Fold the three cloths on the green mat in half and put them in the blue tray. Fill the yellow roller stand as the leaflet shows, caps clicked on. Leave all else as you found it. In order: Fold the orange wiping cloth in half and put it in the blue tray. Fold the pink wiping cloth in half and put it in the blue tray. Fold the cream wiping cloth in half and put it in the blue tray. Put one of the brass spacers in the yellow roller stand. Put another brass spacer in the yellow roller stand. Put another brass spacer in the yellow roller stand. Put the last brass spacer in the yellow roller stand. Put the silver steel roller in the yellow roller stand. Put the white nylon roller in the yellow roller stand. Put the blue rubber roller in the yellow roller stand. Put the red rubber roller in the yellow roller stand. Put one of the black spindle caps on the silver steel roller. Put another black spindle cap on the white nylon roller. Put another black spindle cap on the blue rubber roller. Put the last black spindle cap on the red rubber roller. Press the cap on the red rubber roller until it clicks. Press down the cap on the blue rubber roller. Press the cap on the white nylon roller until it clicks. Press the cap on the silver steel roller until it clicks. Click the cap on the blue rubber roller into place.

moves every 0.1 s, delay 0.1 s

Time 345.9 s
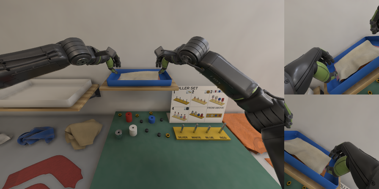C531 R524536377480584550488447584030t515524624i521569625m504569625r487570622l472572610e594550300 L468538377522584549485553416030t515476624i521431626m504431625r487430622l472428609e396526285 E500532

hold
hold
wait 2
R504500489498500499500t500499500i500501500m500501500r500501500l500501500 L495501491497499501500i500499500m500499500r500499500l500499500
R509501479495501498500t500498500i500502500m500502500r500502500l500502500 L491501482494498502500t500501500i500498500m500498500r500498500l500498500
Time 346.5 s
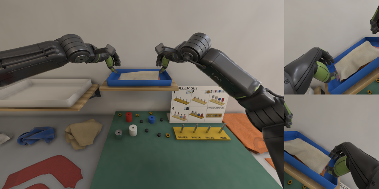C531 R525536376480585549487448585030t515524624i521569625m504569625r487570622l472572610e595549300 L467538376521585548485552416030t515476624i521431626m504431625r487430622l472428609e395526284 E500532

R513502470493501497500r500502500 L488501475493497502500
R516504466491501497500t500498500i500502500m500502500r500503500l501502500 L486503471491496502500t500502500i500498500m500498500r500498500l500498500
R518505465491501497500t500498500r500502500 L485506470490496502500e490495485
R518507466491501497500t500497500i500502500m500503500r500502500l500503500 L485508472491497502500t501502500i500498500m500498500r500498500l500498500e490496485
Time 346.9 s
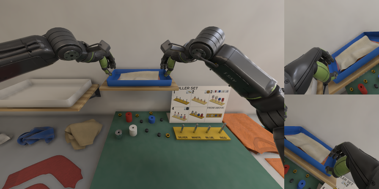C531 R531537363484590539487458590035t515522624i521572625m504572625r487573622l473574610e601547295 L461539365517591539488541409034t514477624i521429626m504428625r487428622l472426609e391524278 E500532

R519507468491501497500t500498500i500502500m500502500 L485509474491497503500
R520507470491501497500t500498500i500502500m500502500r500502500l500502500 L485510474492497503500t500502500
R521509471492501497500 L486511475492497502500i500499500r500499500l500499500
R522510472493502497500t500498500i500502500m500502500r500502500l500502500 L486512477492497502500t500502500i500499500m500499500l500499500
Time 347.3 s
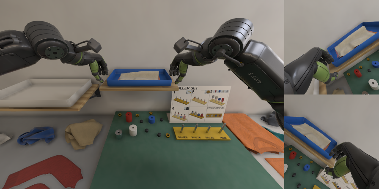C531 R539540349488595528487471595039t515520624i521574625m504574625r487575622l472577610e608547290 L455543353512595528491529405037t515479624i521427626m504427625r487426622l472425609e386525273 E500532

R523511473493502497500 L486515478493497503500
R523512474493501497500t500498500i500502500r500502500 L486519478493497503500i500499500m500499500r500499500l500499500
R524514474493501497500 L486523478493497502500
R524515475493501498500t500498500i500501500m500501500l500501500 L486525479494498502500t500501500i500499500m500499500r500499500l500499500
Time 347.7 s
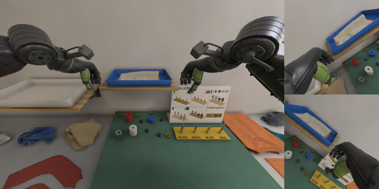C531 R550545337493598518488481597043t515518624i521576625m504576625r487577622l472578610e616548282 L448550344507598518495518402040t515480624i521426626m504426625r487425622l472423609e382528268 E500532

R525516475493501498500r500501500 L486528480494498502500e489511488
R526518476494502498500t500498500i500502500m500502500r500502500l500502500 L487531481494497502500t500501500i500499500m500499500r500499500l500499500e490510488
R527520477494502498500 L487534481494497502500e490512489
R527520478494501498500m500502500l500502500 L487535482494498502500t500501500i500499500m500499500r500499500l500499500
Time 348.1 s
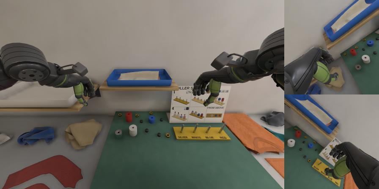C531 R561553326496600509490491599047t515516624i521578625m504578625r487578622l472580610e624552271 L442563335504600509499509400041t515481624i521425626m504425625r487424622l472423609e377533263 E500532

R527521480495501498500 L487538484495498502500
R527522482496501498500t500499500i500501500r500501500 L487539485496498502500
R523518485496501499500 L490532488496498502500
R515512490497501499500 L494522492
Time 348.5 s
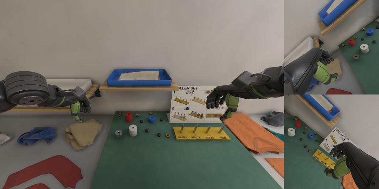C531 R573562318499600502492498600049t514515624i521579625m504579625r487579622l472581610e631555256 L436580328501600502502502400043t515482624i521424626m504424625r487424622l472422609e373541259 E500532

R508507495 L497512496
hold
hold
hold
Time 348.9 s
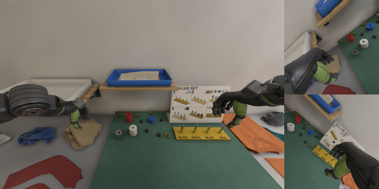C531 R576565316500600500492500600049t514515624i521579625m504579625r487580622l472581610e632556253 L435584326500600500502500400043t515482624i521424626m504424625r487424622l472422609e372542258 E500532

hold
R500501500
L500500500
R500501500
R500501500
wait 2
B501497496
